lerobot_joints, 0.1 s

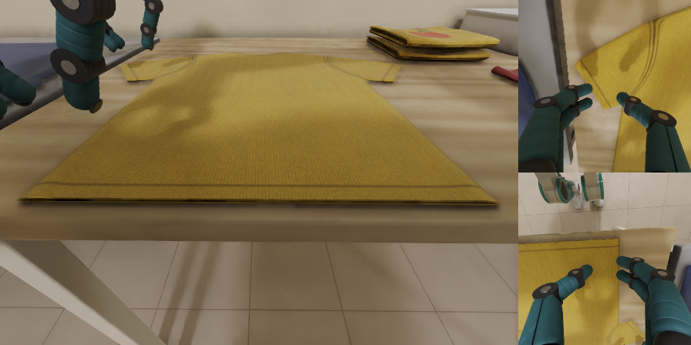R joints 122 16 -74 103 92 -91 24, 316 137 850, 0 0 -100, 1 100 0, 34, tips 0 -26 145, 12 25 147, -12 25 147. L joints 106 62 -71 86 -88 89 -42, 585 207 832, 0 0 -100, 0 -100 0, 34, tips 0 26 146, 12 -25 146, -12 -25 146. Torso joints 366. Base. Head 0 40. Camera 178 0 897, 76 0 -64, 0 -100 0
{"right_j1.pos": 121.5, "right_j2.pos": 15.9, "right_j3.pos": -73.7, "right_j4.pos": 102.7, "right_j5.pos": 92.0, "right_j6.pos": -90.9, "right_j7.pos": 23.5, "right_grip.pos": 27, "right_thumb_x.pos": 0.0, "right_thumb_y.pos": -26.1, "right_thumb_z.pos": 145.4, "right_index_x.pos": 11.5, "right_index_y.pos": 24.8, "right_index_z.pos": 146.9, "right_middle_x.pos": -11.5, "right_middle_y.pos": 24.8, "right_middle_z.pos": 146.9, "left_j1.pos": 106.0, "left_j2.pos": 61.6, "left_j3.pos": -71.1, "left_j4.pos": 85.7, "left_j5.pos": -88.5, "left_j6.pos": 89.2, "left_j7.pos": -41.9, "left_grip.pos": 27, "left_thumb_x.pos": 0.0, "left_thumb_y.pos": 26.0, "left_thumb_z.pos": 145.6, "left_index_x.pos": 11.5, "left_index_y.pos": -25.0, "left_index_z.pos": 146.3, "left_middle_x.pos": -11.5, "left_middle_y.pos": -25.0, "left_middle_z.pos": 146.3, "t1.pos": 365.9, "forward.pos": 0.0, "left.pos": 0.0, "turn_left.pos": 0.0, "pan.pos": 0.1, "tilt.pos": 40.1}

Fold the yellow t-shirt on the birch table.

{"right_j1.pos": 120.4, "right_j2.pos": 15.1, "right_j3.pos": -75.3, "right_j4.pos": 102.9, "right_j5.pos": 90.4, "right_j6.pos": -89.5, "right_j7.pos": 24.1, "right_grip.pos": 26, "right_thumb_x.pos": 0.0, "right_thumb_y.pos": -26.1, "right_thumb_z.pos": 145.2, "right_index_x.pos": 11.5, "right_index_y.pos": 24.7, "right_index_z.pos": 146.1, "right_middle_x.pos": -11.5, "right_middle_y.pos": 24.7, "right_middle_z.pos": 146.1, "left_j1.pos": 105.1, "left_j2.pos": 61.1, "left_j3.pos": -71.4, "left_j4.pos": 85.5, "left_j5.pos": -89.1, "left_j6.pos": 88.2, "left_j7.pos": -42.0, "left_grip.pos": 27, "left_thumb_x.pos": 0.0, "left_thumb_y.pos": 26.6, "left_thumb_z.pos": 145.8, "left_index_x.pos": 11.5, "left_index_y.pos": -25.2, "left_index_z.pos": 146.2, "left_middle_x.pos": -11.5, "left_middle_y.pos": -25.2, "left_middle_z.pos": 146.2, "t1.pos": 366.3, "forward.pos": 0.0, "left.pos": -0.1, "turn_left.pos": 0.0, "pan.pos": 0.2, "tilt.pos": 40.1}
